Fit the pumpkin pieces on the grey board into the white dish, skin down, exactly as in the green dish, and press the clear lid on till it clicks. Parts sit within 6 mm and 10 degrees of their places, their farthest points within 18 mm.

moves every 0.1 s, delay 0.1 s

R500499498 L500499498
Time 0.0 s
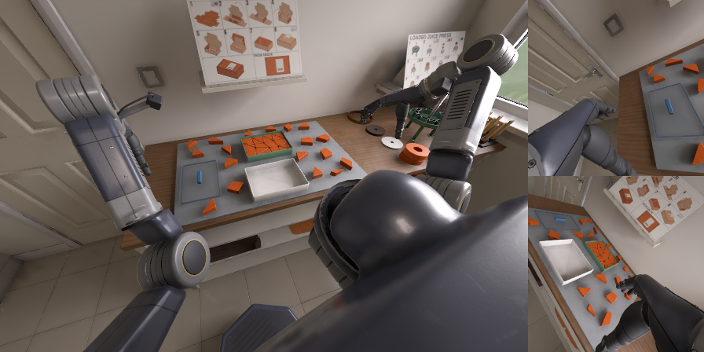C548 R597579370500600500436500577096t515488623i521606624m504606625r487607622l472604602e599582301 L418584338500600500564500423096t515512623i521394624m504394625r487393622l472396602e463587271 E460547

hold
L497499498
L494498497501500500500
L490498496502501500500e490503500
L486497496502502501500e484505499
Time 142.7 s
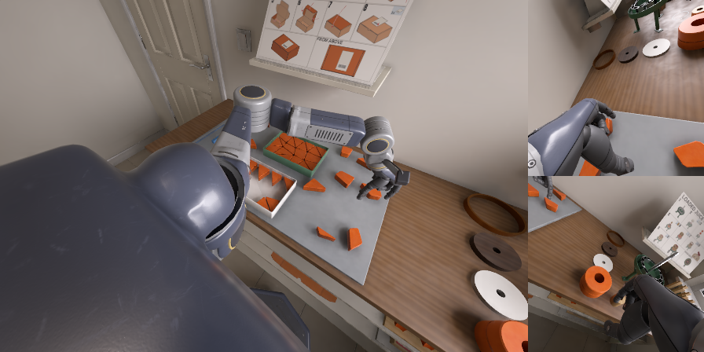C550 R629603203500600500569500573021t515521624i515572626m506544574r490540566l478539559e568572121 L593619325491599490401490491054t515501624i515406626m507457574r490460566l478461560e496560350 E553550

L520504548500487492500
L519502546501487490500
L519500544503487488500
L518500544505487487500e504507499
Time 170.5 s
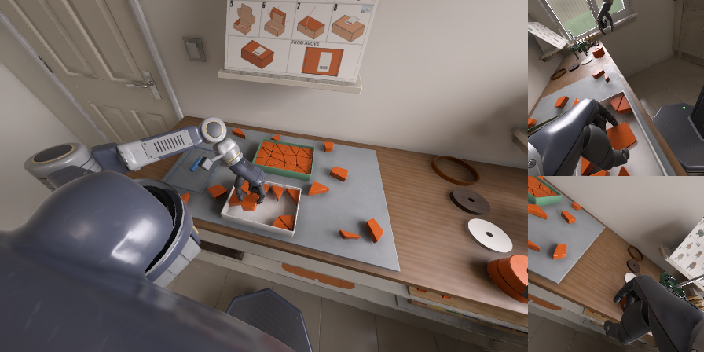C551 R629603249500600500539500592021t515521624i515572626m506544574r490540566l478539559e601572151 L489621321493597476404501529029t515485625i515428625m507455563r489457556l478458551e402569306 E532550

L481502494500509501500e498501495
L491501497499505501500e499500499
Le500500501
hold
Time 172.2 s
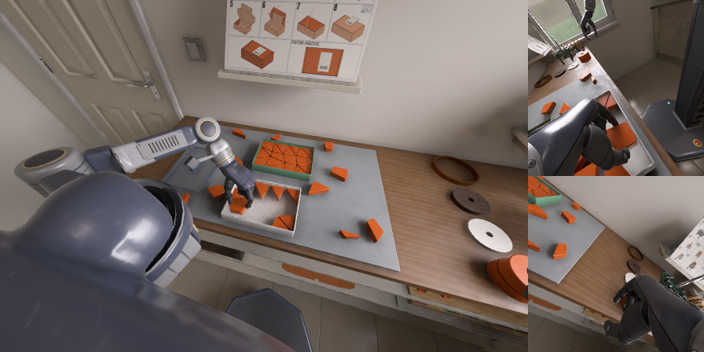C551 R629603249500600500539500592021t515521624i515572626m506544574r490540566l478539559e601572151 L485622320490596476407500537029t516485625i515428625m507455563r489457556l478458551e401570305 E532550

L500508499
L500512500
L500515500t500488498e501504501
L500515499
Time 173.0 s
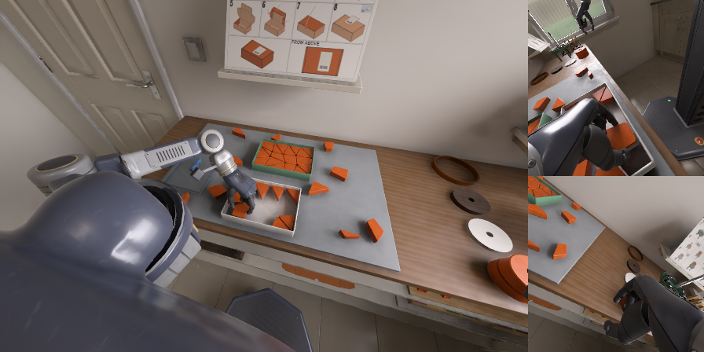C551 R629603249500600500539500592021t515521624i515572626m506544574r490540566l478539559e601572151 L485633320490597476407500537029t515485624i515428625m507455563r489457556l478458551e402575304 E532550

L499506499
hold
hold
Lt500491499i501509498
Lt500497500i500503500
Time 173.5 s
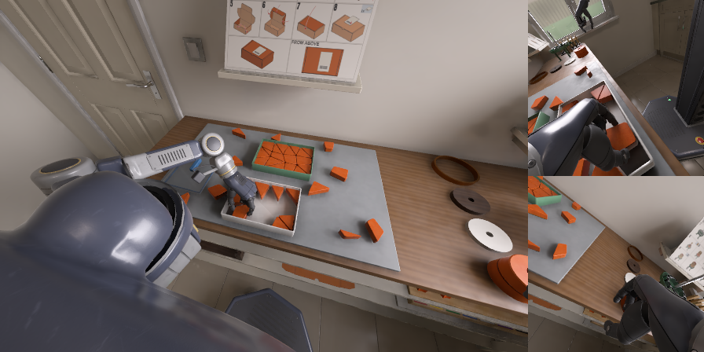C550 R629603249500600500539500592021t515521624i515572626m506544574r490540566l478539559e601572152 L485634320491597476407500537029t515486624i515428625m507455563r489457556l478458551e402576304 E532550

Lt500501500i500499500
Lt500502500i500498500
Lt500503500i500497500
Lt500504500i500496500
L500500499t500503500i500496500m500500501
Lt500499500i500495500m500501505r500501502l500500503
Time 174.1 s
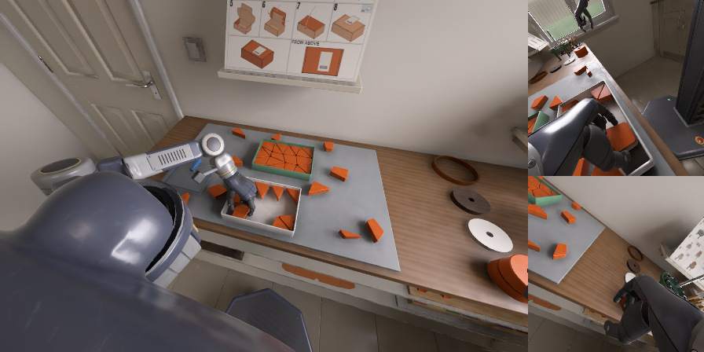C551 R629603249500600500539500592021t515521624i515572626m506544574r490540566l478539559e601572151 L485635320490597476407500537035t515490624i515424625m507455563r489457556l478458551e402576304 E532550

Lt500497500m500502507r500502506l501502505
L500499500501500503500m500502508r500502504l501503506
L501497500503500507500m500500506r500502506l500501503
L502496499505501512500r500501505l500500502
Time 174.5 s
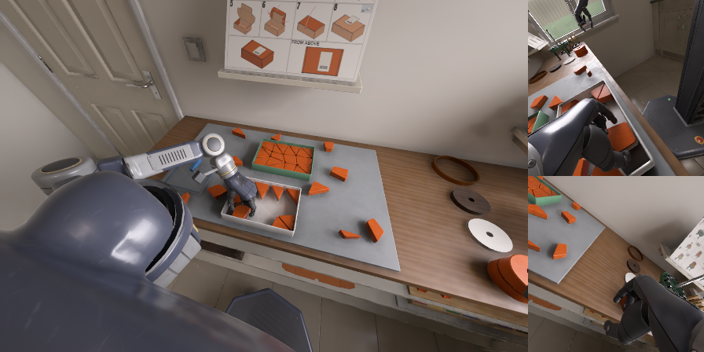C551 R629603249500600500539500592021t515521624i515572626m506544574r490540566l478539559e601572151 L485635320487597477407496537034t515488624i515420625m507457571r490459561l478460556e403574306 E532550

L502495499506500516500m500499502l500500502e514472525
L502495499506500517500e516470526
L502496499506500516500r500500501e519473525
L499497500506500513500l501500501e516481518
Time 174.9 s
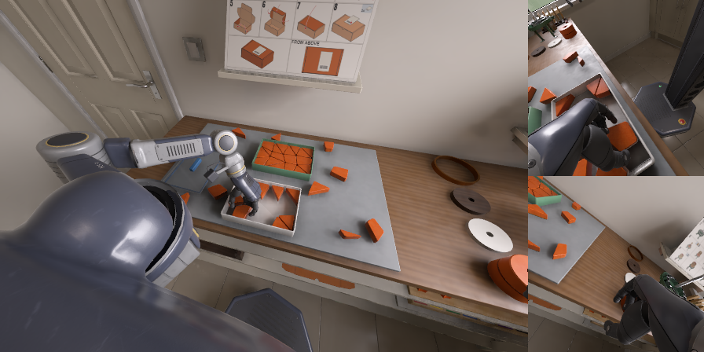C551 R629603249500600500539500592021t515521624i515572626m506544574r490540566l478539559e601572151 L485632320465593486411472536035t515487624i515420625m507456574r490460565l478460558e410562317 E532550

L495497502504500510500
L490498502502500505500
L486499503l500501501
L485500503
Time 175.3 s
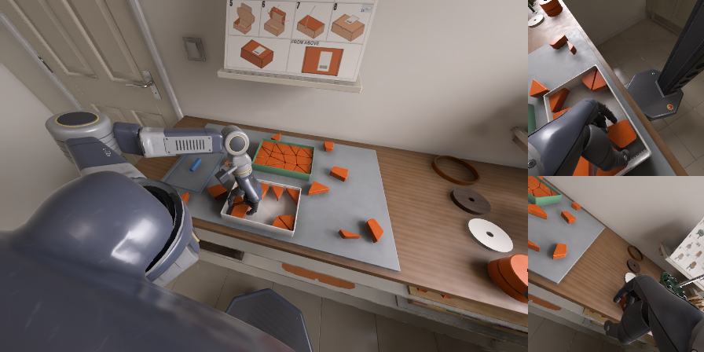C551 R629603249500600500539500592021t515521624i515572626m506544574r490540566l478539559e601572151 L482631321454588491415459534035t515487624i515419625m507456574r490460566l479460559e411558318 E532550

L487500503
L491500502
L495499501
hold
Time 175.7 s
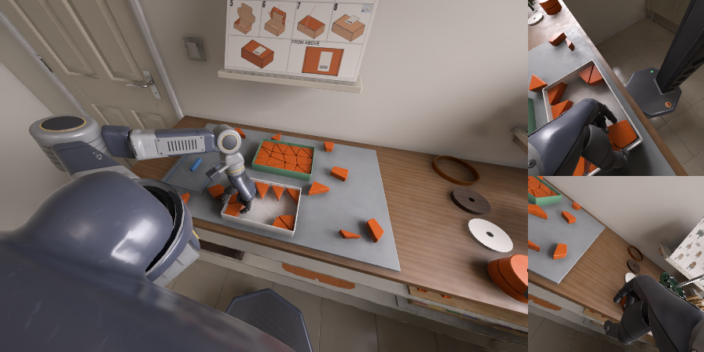C551 R629603249500600500539500592021t515521624i515572626m506544574r490540566l478539559e601572151 L478631323454588490415460534035t515487624i515419625m507456574r490460566l478461560e409558315 E532550

hold
L500497499
L502493499
L504485498e502489502
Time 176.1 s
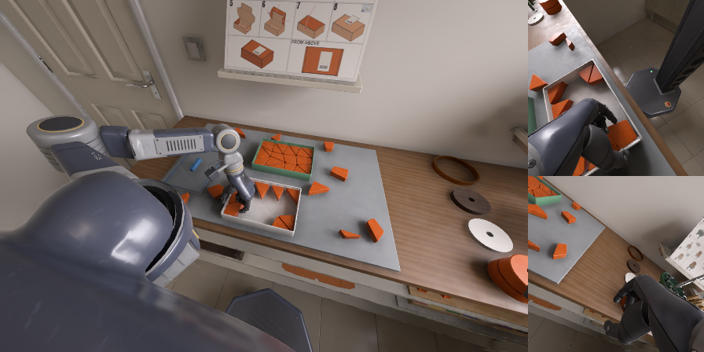C551 R629603249500600500539500592021t515521624i515572626m506544574r490540566l478539559e601572151 L478630323454588490415460534035t515487624i515419625m507456574r490460566l478461560e409558315 E532550

L505479497
L505479497
L503483498
L501490499
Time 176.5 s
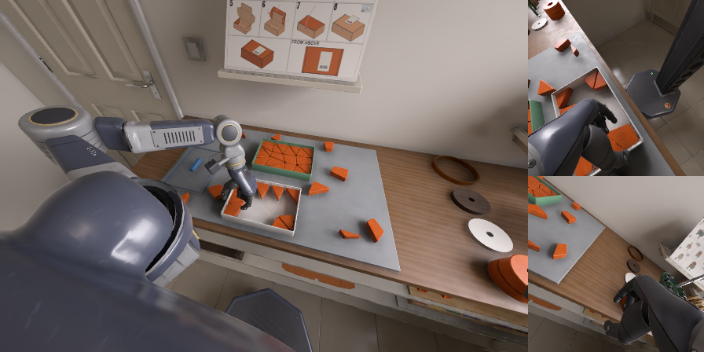C551 R629603249500600500539500592021t515521624i515572626m506544574r490540566l478539559e601572151 L480623322454589491415460534035t515487624i515419625m507456574r490460566l478461560e410554316 E532550

L500497499
hold
hold
hold
hold
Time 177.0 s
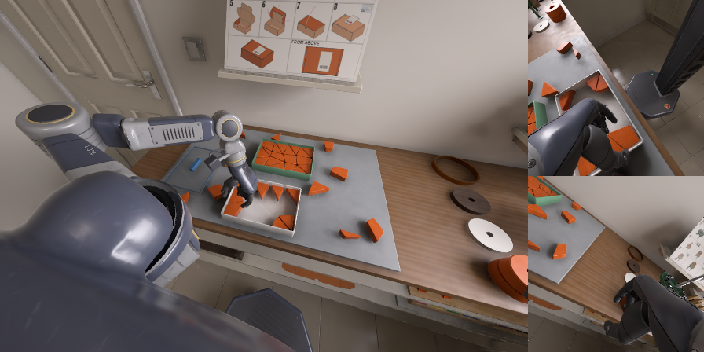C551 R629603249500600500539500592021t515521624i515572626m506544574r490540566l478539559e601572151 L480621322454588491415460534035t515487624i515419625m507456574r490460566l478461560e410553316 E532550

hold
L499500506501499499500t500503500i500497500
L498499514501497498500
L496499525502494495500t500502500e495503495
L495499535504491493500e495504494
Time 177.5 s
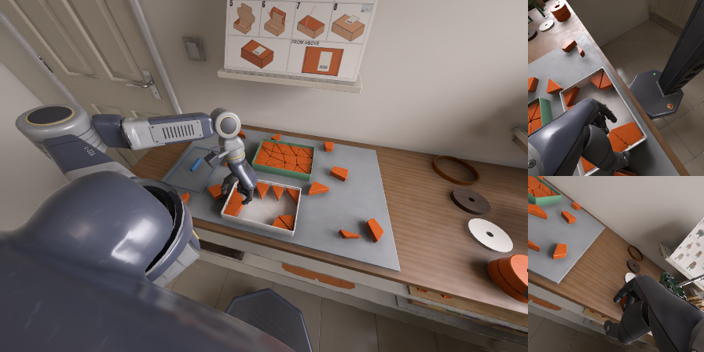C551 R629603249500600500539500592021t515521624i515572626m506544574r490540566l478539559e601572151 L480621326457590490413461531038t515490624i515417625m507456574r490460566l478461560e409554316 E532550

L495499541505490493500e496507496
L495499543505489492500e497510497
L495499544506489492500e499510499
L495500543507489493500e500508500
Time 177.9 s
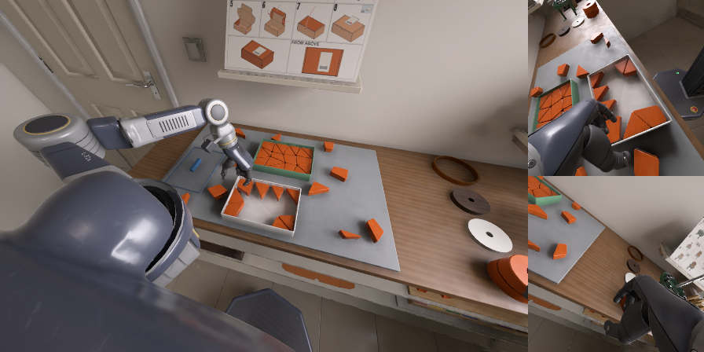C551 R629603249500600500539500592021t515521624i515572626m506544574r490540566l478539559e601572151 L479621347471595491405472512038t515490624i515417625m507456574r490460566l478461560e407558313 E532550

L496499543507489493500
L496499543507489493500
L495499543508488494500
L495499544508488495500e504507504
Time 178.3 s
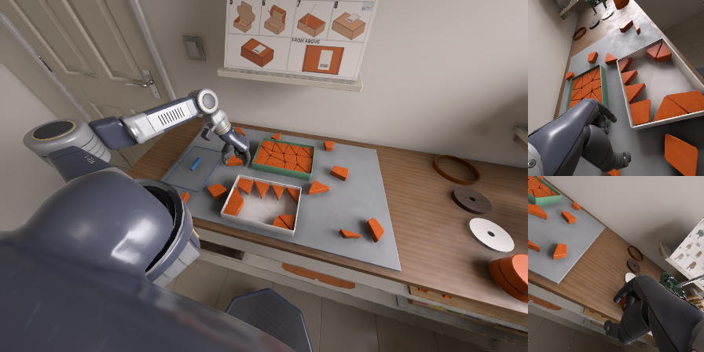C551 R629602249500600500539500592021t515521624i515572626m506544574r490540566l478539559e601571151 L477620367482598496402481492038t515490624i515417625m507456574r490460566l478461560e408561314 E532550

L495499544509488495500e506504507
L496500544509487495500e505505505
L496500543510487495500e505508505
L496499544511487495500e507508507
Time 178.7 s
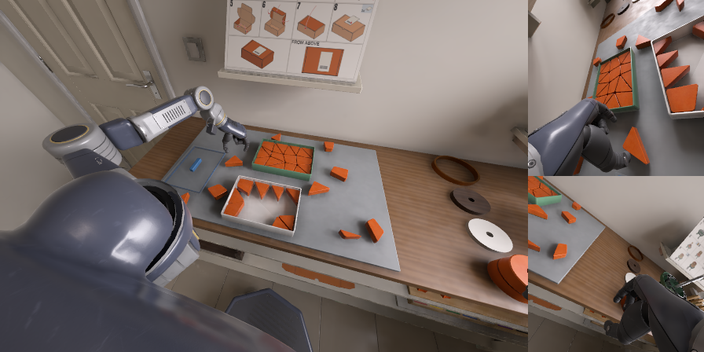C551 R629603249500600500539500592021t515521624i515572626m506544574r490540566l478539559e601572151 L476621384488599504404490474038t515490624i515417625m507456574r490460566l478461560e410564316 E532550

L496500542511488495500e507507507
L496499541511488496500
L497499540512487496500
L497499540513487496500
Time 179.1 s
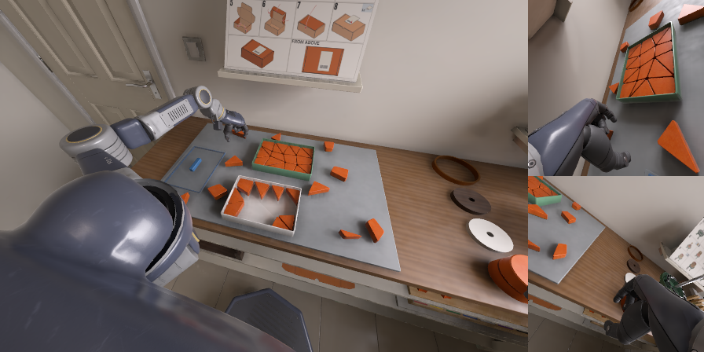C551 R629603248500600500539500592021t515521624i515572626m506544574r490540566l478539559e601572151 L475621406494598520412504453038t515490624i515417625m507456574r490460566l478461560e414568320 E532550

L497501540513487497500
L497502540512487498500e514503512
L498505539509487500500
L499509536506488501500
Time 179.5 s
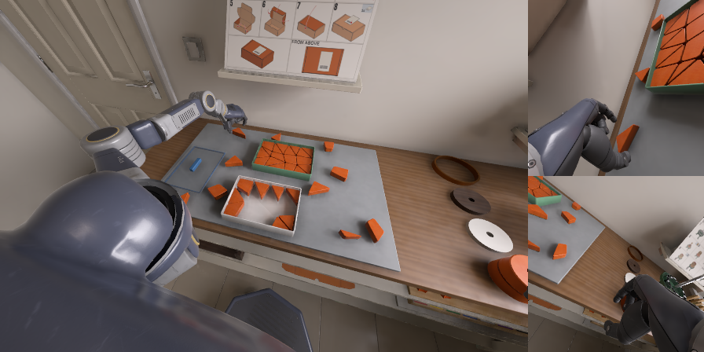C551 R629603248500600500539500592021t515521624i515572626m506544574r490540566l478539559e601572151 L474622425491594534423515438038t515490624i515417625m507456574r490460566l478461560e420570325 E532550

L500510527502491501500
L499508518500494501500
L499504508
L500501501
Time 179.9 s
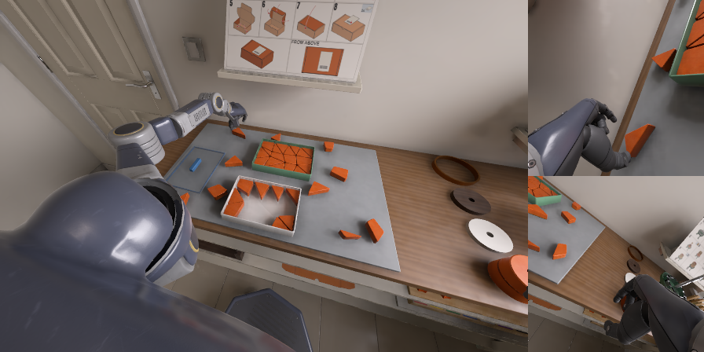C551 R629603248500600500539500592021t515521624i515572626m506544574r490540566l478539559e601572151 L473626434487593534429515431038t515490624i515417625m507456574r490460566l478461560e428571329 E532550

hold
hold
L500499499500499500500
hold
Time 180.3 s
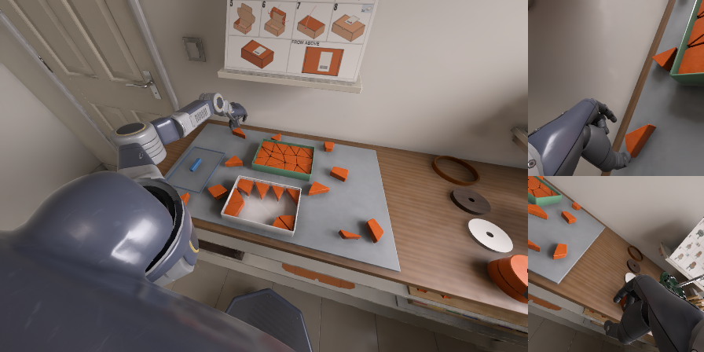C551 R629603248500600500539500592021t515521624i515572626m506544574r490540566l478539559e601572151 L474626434487593534429515431038t515490624i515417625m507456574r490460566l478461560e428572330 E532550

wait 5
L499499499
hold
hold
hold
L500503499497500501500t500494500i500505500
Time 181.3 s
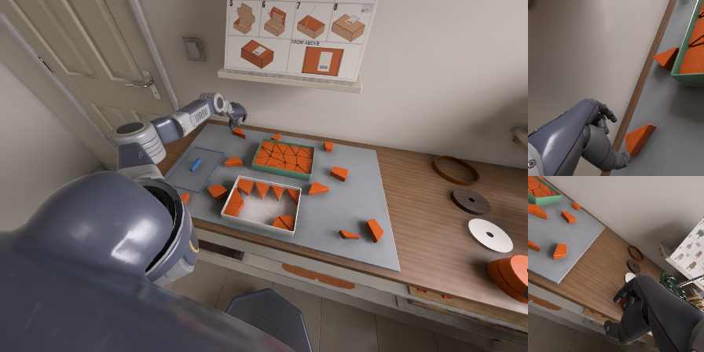C551 R629603248500600500539500592021t515521624i515572626m506544574r490540566l478539559e601572151 L473626434487593534429515431038t515490624i515417625m507456574r490460566l478461560e428571330 E532550

L500507500494500502500
L501512500491500502500i500505500
L501515500490500503500t500496500i500505500
L501515500492501502500t500497500i500505500
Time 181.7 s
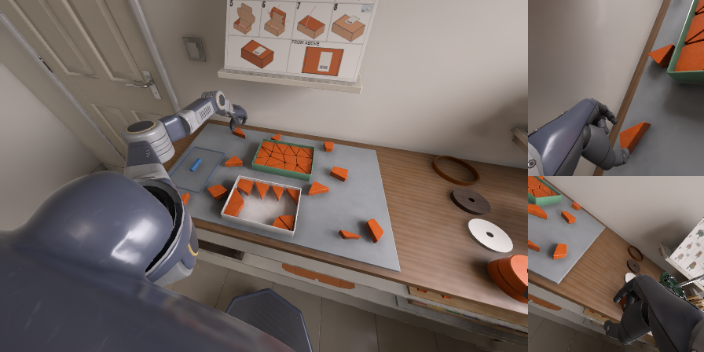C551 R629603248500600500539500592021t515521624i515572626m506544574r490540566l478539559e601572151 L473631434483596523429504430030t515484624i515423625m507456574r490460566l478461560e435572333 E532550

L500512499496501501500t500497500i500505500
L499508498498500501500t500496500i500505500
L499504499t500496500i500505500
L499502499t500496500i500505500
